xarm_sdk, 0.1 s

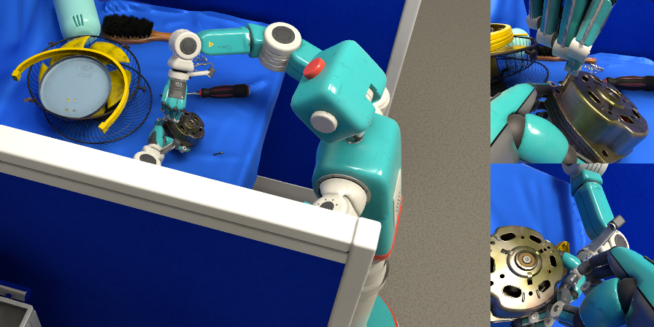R 458 -53 87, 21 14 -97, -29 95 7, 0, tips 11 22 72, 12 35 73, 4 29 44, -6 27 40, -14 27 36. L 445 -48 41, -53 -65 -54, -71 69 -14, 63, tips 10 12 79, 14 -75 79, 3 -75 81, -9 -73 79, -19 -67 69. Camera 67 981 1457, 12 -57 -81, -96 -27 4
right.set_servo_cartesian([458.0, -53.4, 86.7, 175.9, 14.1, -164.0])
right.set_gripper_position(1)
right.move_thumb(11.2, 21.6, 71.8)
right.move_index(12.3, 34.6, 72.7)
right.move_middle(4.1, 28.6, 44.3)
right.move_ring(-6.5, 27.1, 39.8)
right.move_little(-14.3, 26.6, 35.9)
left.set_servo_cartesian([445.2, -47.8, 40.6, -165.7, -56.3, -146.1])
left.set_gripper_position(850)
left.move_thumb(10.2, 11.7, 79.1)
left.move_index(14.4, -74.8, 79.2)
left.move_middle(3.0, -75.3, 80.6)
left.move_ring(-9.0, -73.1, 78.6)
left.move_little(-18.8, -66.8, 68.6)

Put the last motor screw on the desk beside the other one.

right.set_servo_cartesian([456.7, -54.0, 89.9, 175.9, 14.1, -164.0])
right.move_thumb(11.9, 24.0, 71.2)
right.move_index(13.5, 30.8, 70.6)
right.move_middle(4.1, 28.6, 45.0)
right.move_ring(-6.5, 27.2, 39.8)
right.move_little(-14.1, 26.7, 35.9)
left.set_servo_cartesian([445.0, -48.0, 40.3, -165.9, -56.3, -146.0])
left.set_gripper_position(835)
left.move_thumb(8.6, 7.6, 80.1)
left.move_index(12.4, -70.0, 81.4)
left.move_middle(2.7, -69.7, 81.4)
left.move_ring(-7.0, -69.5, 80.0)
left.move_little(-19.3, -66.9, 68.6)
